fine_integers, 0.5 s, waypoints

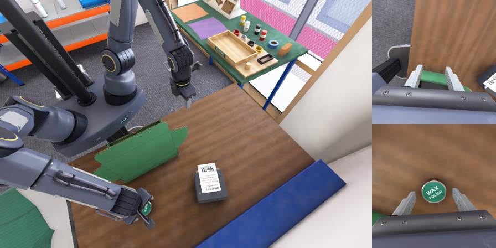R 530 -121 46, 0 0 -100, 16 -99 0, 82. L 366 291 203, 0 0 -100, 99 -13 0, 50. Base. Camera 715 -21 784, -38 35 -86, 72 70 -4
52977,-12112,4595,-31290,-2550,47,8196,36570,29076,20268,23648,20678,-33,5045,0,0,0

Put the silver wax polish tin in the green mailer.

53008,-12094,1947,-31292,-2544,15,8196,36561,29080,20270,23647,20677,-38,5045,3,-1,-1
